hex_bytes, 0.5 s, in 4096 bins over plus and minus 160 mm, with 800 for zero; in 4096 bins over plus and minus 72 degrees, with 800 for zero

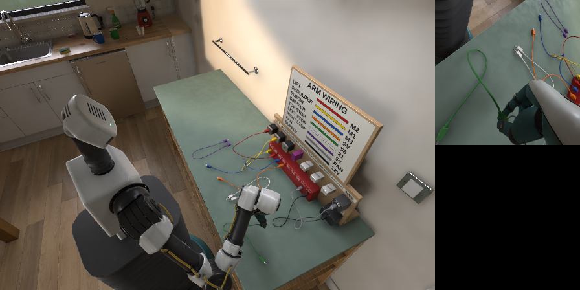R 128 926 432, 29 92 -28, -41 38 83, 1, tips 17 36 124, 16 57 125, 7 45 63, -11 43 56, -22 41 51. Base. Camera 1039, -5 72 69, 100 6 0

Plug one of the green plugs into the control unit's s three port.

4E1A3B7F25DE65C5A6FFF7FC7D28167FA827820800800800800800800800800800800800800
